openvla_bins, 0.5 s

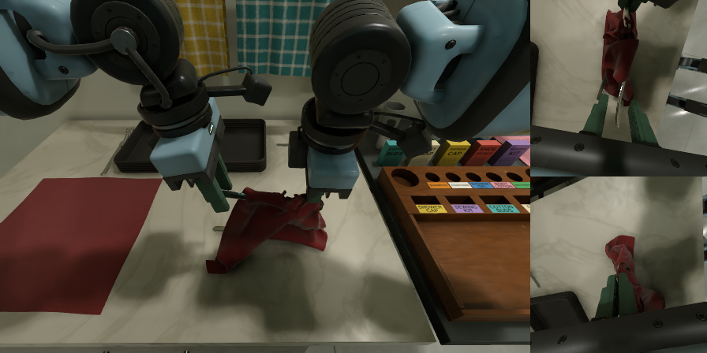R 76 25 353, 2 60 80, -5 80 -60, 4. L -63 25 329, 20 70 69, 1 70 -71, 30. Base. Head 0 45. Camera 1208, 0 -71 -71

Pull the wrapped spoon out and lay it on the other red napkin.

128 128 128 128 128 128 0 128 128 128 128 128 128 69 128 128 128 128 128
